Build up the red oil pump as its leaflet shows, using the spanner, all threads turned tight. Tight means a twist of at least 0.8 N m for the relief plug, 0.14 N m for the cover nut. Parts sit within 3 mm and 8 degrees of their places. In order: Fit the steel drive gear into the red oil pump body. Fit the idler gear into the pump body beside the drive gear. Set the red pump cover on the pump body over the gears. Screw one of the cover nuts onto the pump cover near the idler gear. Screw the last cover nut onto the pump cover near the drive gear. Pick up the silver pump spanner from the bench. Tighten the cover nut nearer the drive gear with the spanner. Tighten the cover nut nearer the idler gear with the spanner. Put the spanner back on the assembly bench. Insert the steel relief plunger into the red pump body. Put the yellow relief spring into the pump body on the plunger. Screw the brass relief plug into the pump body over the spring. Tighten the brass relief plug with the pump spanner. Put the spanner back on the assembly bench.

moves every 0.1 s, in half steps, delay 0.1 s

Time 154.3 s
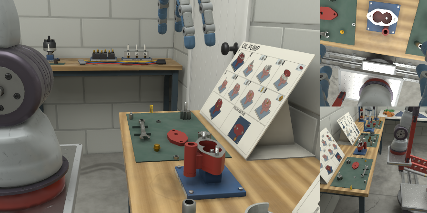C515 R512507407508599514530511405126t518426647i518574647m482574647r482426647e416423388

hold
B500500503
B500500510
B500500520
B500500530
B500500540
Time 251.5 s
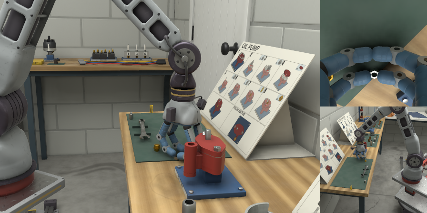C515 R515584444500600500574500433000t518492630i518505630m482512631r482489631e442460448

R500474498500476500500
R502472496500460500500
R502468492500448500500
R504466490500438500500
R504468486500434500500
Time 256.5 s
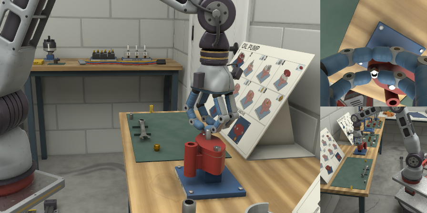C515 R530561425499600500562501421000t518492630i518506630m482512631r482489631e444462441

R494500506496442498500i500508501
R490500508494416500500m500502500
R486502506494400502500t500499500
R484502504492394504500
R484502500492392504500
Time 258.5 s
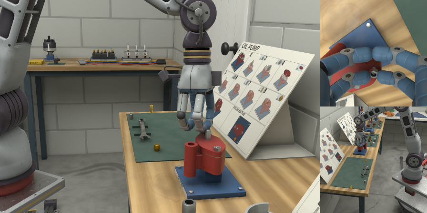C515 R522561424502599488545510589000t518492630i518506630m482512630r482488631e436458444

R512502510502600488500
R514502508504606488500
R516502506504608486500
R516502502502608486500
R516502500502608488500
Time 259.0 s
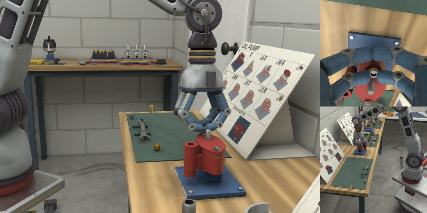C515 R526561426502599488599499510000t518493630i518506630m482511631r482488631e440459445

R516500496504608488500
R516500494504604486500
R512500494502588488500
R508500494500566492500
R504502496500534496500t500499500i500500499m500497498r500503499
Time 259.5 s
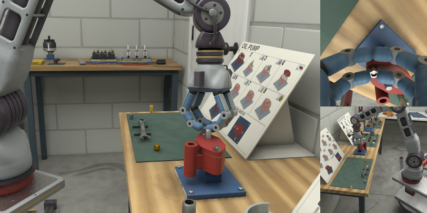C515 R529561425502599488573491432000t518493630i518506630m482512631r482488631e442461444

R500502500500504498500t500496500i500505500m500500498r500500499
R498502504500470502500t500493500i500508501m500502499r500498500
R494502506500442506500i500508501m500503499r500497500
R490500506498418510500r500497501
R486500506496400512500
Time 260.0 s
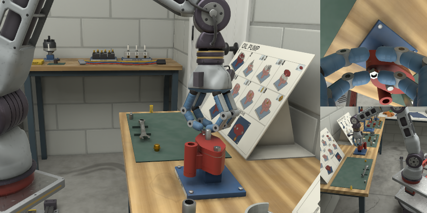C515 R529561425502599488582492444011t518486630i518513631m482514630r482486630e441460444

R484502504498394514500
R484500502498392514500
R484500498498392512500
R484500494498392512500
R486500490496392514500
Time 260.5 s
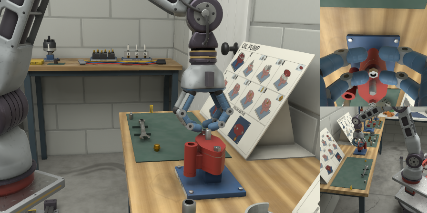C515 R524562426502599488592503539013t518486630i518514631m482515630r482485631e438459445

R488498490496396514500t500502501i500498500m500499501r500502500
R490498490498412510500t500505501i500495500m500496501r500505500
R494498492498434508500t500505500i500495500m500495500
R498500494498464504500t500505500i500495500m500495500r500505500
R500500498500488502500t500504500i500495500m500499500r500501500
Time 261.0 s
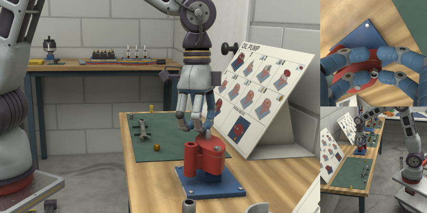C515 R522561423502599488540510591006t518489631i518511631m482512631r482488631e436458444

Ri500495500
Rt500504500i500495500r500501499
R502502502500504500500t500500499i500498498m500496498r500504498
R502502504500530496500t500502497i500496496m500493496r500507496
R506502508502560492500t500500498i500498497m500496498r500505497
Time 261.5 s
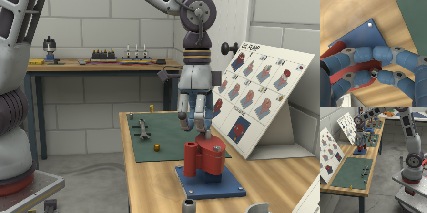C515 R522561423502599488539510592000t518493631i518506631m482512631r482488631e436458444

R508502510502586490500
R512502512502600488500
R514502510504606488500
R516502506504608486500m500496498
R516502504502608486500
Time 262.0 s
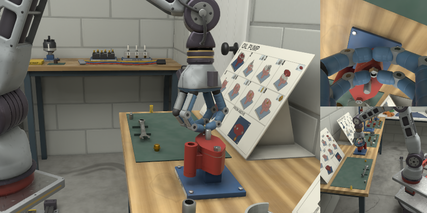C515 R525561426502599488595502530000t518493630i518506630m482512631r482488631e439459445

R516502500502608488500
R516500496504606488500
R516500494504604486500
R512500494502588488500
R508500494502566492500
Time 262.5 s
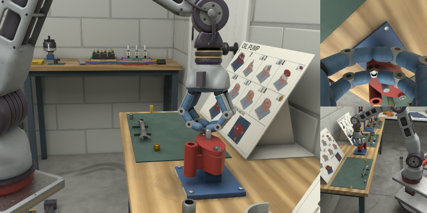C515 R529561425502599488578491438000t518493630i518506630m482512631r482488631e442461444

R504500496500536496500t500499500i500501500m500497498r500503499
R502502500500504498500t500496501i500505501m500500499r500499500
R498502504500470502500t500493500i500508501m500502499r500497500
R494502506498442506500t500494500
R490500506498418510500m500502500r500497500
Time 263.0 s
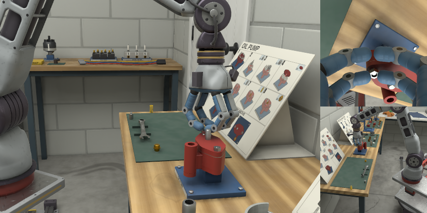C515 R529561425502599488569490428005t518489631i518510630m482513631r482488630e442461444

R486500506498400512500r500499500
R484502504498394514500
R484502502496392514500
R484500498496392512500
R484498494498392512500
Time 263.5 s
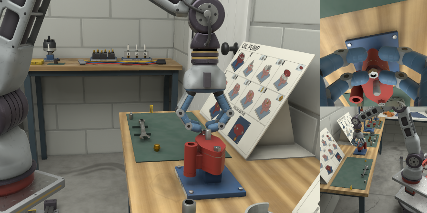C515 R525562426502599488598500519013t518485630i518514631m482514630r482485630e439459445

R486498490498394514500
R488500490498396514500t500502500i500498500m500498500r500502500
R490500490498412512500t500505500i500495500m500495500r500505500
R494498490498434508500
R498498494498464504500t500504500i500495500m500495500r500505500
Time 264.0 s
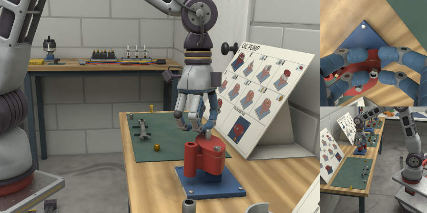C515 R522561424502599488545510589007t518488630i518512631m482512631r482488631e436458444

Rt500503501i500495500m500500499r500499500
Rt500503500i500495500m500500499r500499499
R500502500500502500500t500504500i500496500
Rt500504500
R500500502500506500500t500501499i500497498m500497499r500504499
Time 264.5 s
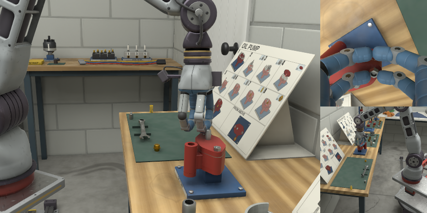C515 R522561423502599488536511593000t518493631i518506631m482512630r482488630e436458444

R502500504502530496500i500497497
R504502508502558492500t500501498i500495497m500495499r500505499
R508502510502582490500i500496498r500505498
R512502512502598488500
R514502508502606488500
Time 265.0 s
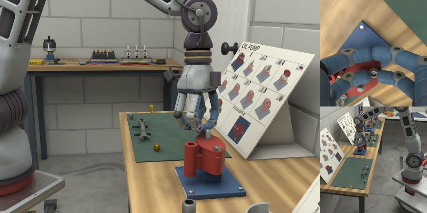C515 R523561425502599488576506565000t518493630i518505630m482512631r482488631e437458445

R516502506504608488500m500496498
R516502502504608486500
R516502500502608486500
R516502496502608488500
R516500494504604488500
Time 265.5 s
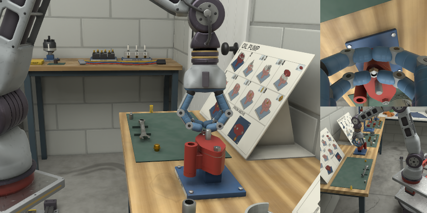C515 R527562426502599488595495470000t518493630i518505631m482512631r482488631e441460445

R512500492502588488500t500501499i500497498
R508500494502566490500
R504500496502534494500t500499499i500500499m500497498r500503499
R502502500500504500500t500495500i500506500m500500499r500499500
R498502504498470504500t500493500i500510500m500502499r500497500
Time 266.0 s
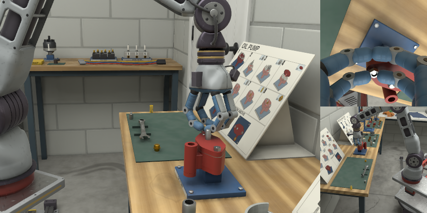C515 R530561424502599488562490422000t518492630i518505630m482512631r482488631e442461444

R494502506498442506500m500503499
R488500506498418510500i500505500r500497500
R486502506498402512500r500499500
R484502504498394512500
R484500502498392514500
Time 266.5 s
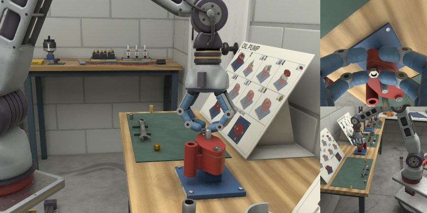C515 R528562426502599488595495469013t518485630i518514630m482515630r482485631e441460445

R484498498498392514500
R484500494498392514500
R486500490496392512500
R488500490496396512500t500502500i500499500m500499500r500502500
R492498490498412510500t500505500i500495500m500495500r500505500
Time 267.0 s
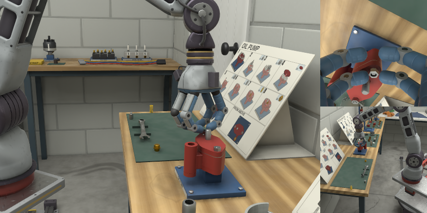C515 R523562425502599488576506564013t518485630i518514630m482515630r482485631e437458445

R496498490498434508500
R498500494498462506500t500504500m500495500r500505500
Rt500503500i500495500m500500501r500500499
Rt500503500i500495500m500501500r500500499
Rt500503500m500500499
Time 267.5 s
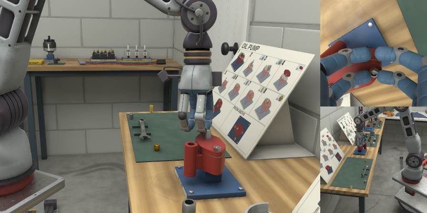C515 R522561423502599488535511593001t518491630i518508630m482512631r482488631e436458444

Rt500504500i500497500
Rt500502500i500499500
R500500502502516498500t501500499i500497498m500497499r500503499
R504500506502546494500
R506500510502574490500t500501499i500496498m500496499r500504499
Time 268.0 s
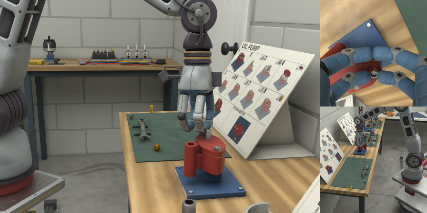C515 R522562424502599488543510589000t518493631i518506631m482512630r482488631e437458444

R510502512502594488500t500502499r500504498
R512502510502604488500
R514502508504608488500
R516502506504608486500
R516500502502608486500
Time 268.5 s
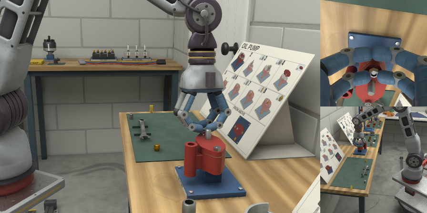C515 R526562426502599488599499510000t519492630i518505630m482512631r482488631e439459445

R516500498502606488500
R516500494504606488500
R514500494502598488500
R510500494502580490500
R506500494502550492500t500501499i500498499
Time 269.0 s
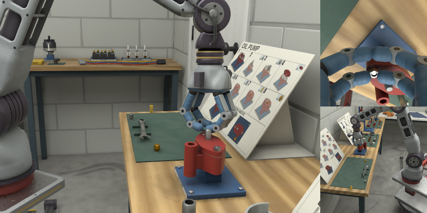C515 R529562425501599488569490428000t519492630i518505630m482512631r482488630e443461444

Rt500498500i500503500m500499499r500501500
R498500502498488502500t500494500i500507500m500501499r500498500
R496502504498456506500t500494500i500509500m500502499r500497500
R492502506498428508500m500503499
R488500506498408510500t500498500m500502500
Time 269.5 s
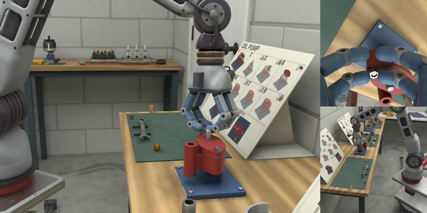C515 R529562425502599488582492444011t519486630i518513630m482514630r482486630e442460444

R484500506498396512500
R484502504498392514500
R484500500498392514500
R484500496498394514500
R484500492496394512500
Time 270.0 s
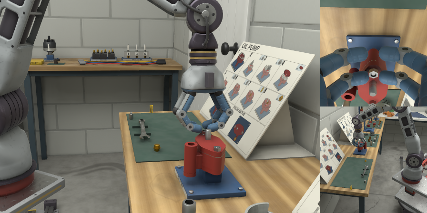C515 R524562426502599488592503538013t519486630i518515631m482515630r482485630e438459445

R488500490496392512500
R490498490498402512500t500504500i500497500m500497500r500503500
R494498490498422510500t500506500i500495500m500496500r500505500
R496498492498448506500m500495500
Rt500504500i500495500m500495500r500505500
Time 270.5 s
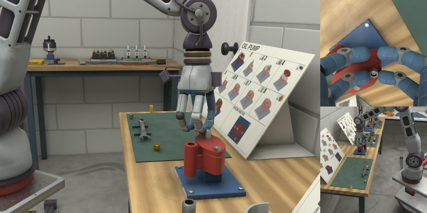C515 R522562423502599488537510592004t519491630i518511631m482512630r482488631e436458444

Rt500503500i500495500m500501500r500499500
Rt500503500i500495500m500501500
R500502500500502500500t500503500i500496500
Rt500500499i500497498m500495498r500505498
R502500504500518498500t500500499r500506498
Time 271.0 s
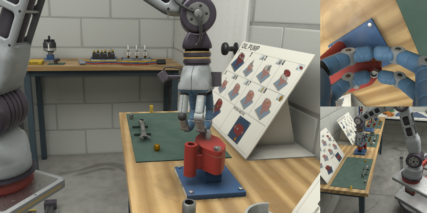C515 R522562423502599488536511593000t519494631i518507631m482512631r482488631e436458444

R504500506502544496500t500501498m500494498r500506498
R506502510502570492500t500501499
R510502510502592488500m500495498
R512502510502604488500
R514502508504606488500
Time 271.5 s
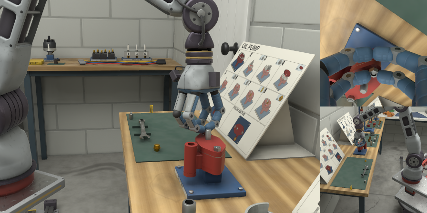C515 R524562426502599488587505548000t519493630i518506630m482512631r482488631e438459445

R516502506504606486500
R518502502502608486500
R518502498502608488500
R516502496504608486500
R514500494504596486500
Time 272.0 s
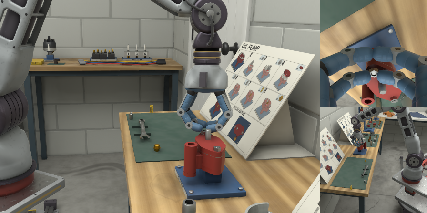C515 R528562426502599488587493452000t519493630i518506630m482512631r482488631e442460445

R510500494502578490500
R508502494500552494500i500499499m500495498r500505498
R504502498t500497500i500503500m500498498r500502499
R500502502500486500500t500494501i500507501m500501499r500498500
R496502504500454504500t500493501i500508501m500502499r500497500
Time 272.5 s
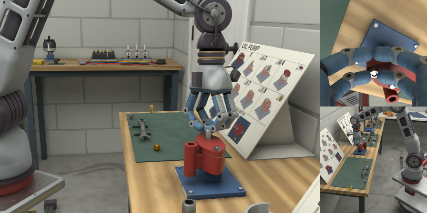C515 R530562425502599488565490425002t519491630i518509630m482512631r482488631e443461444

R492502506498428508500m500502499
R488502506498408512500i500503500m500502500r500497500
R484500506498396514500r500499500
R482500502498392514500
R484500500498392512500
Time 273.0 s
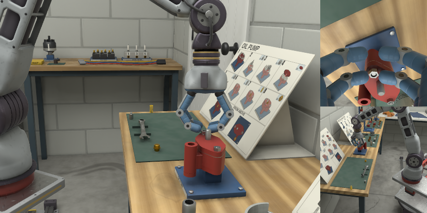C515 R526562426502599488600498499013t519486631i518514631m482514631r482485631e440460445

R484500496498394512500
R484500492496394514500
R488500490496392514500
R490498490498402512500t500504500i500496500m500497500r500504500
R492498490498422510500t500506500i500495500m500495500r500505500
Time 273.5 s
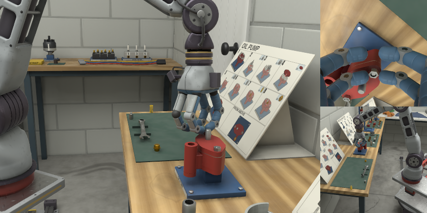C515 R522562424502599488556509582012t519486631i518514631m482514631r482486631e437458444

R496500492498448506500i500495500r500505500
R500500496500476502500t500504500i500495500m500495500r500505500
Rt500504500i500495500m500500499r500500499
Rt500504500i500495500m500500499r500500499
Rt500499499i500499499m500498498r500503498
